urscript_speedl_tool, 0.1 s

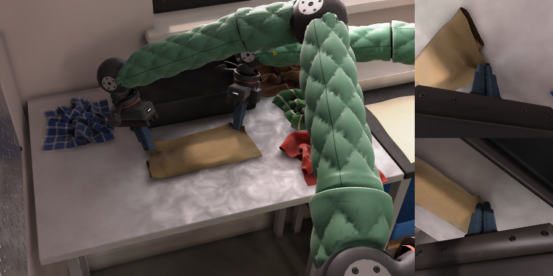R 82 917 1107, -14 95 -27, 45 31 84, 2. L -154 916 1021, 33 93 -18, -82 38 44, 2. Camera 943, 0 66 75, 100 0 0

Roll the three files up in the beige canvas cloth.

speedl(in_tool([0.000, 0.000, 0.000, 0.00, 0.00, 0.00]), a=5) # right
rq_move(204) # right
speedl(in_tool([0.000, 0.000, 0.007, 0.00, -0.02, -0.04]), a=5) # left
rq_move(205) # left
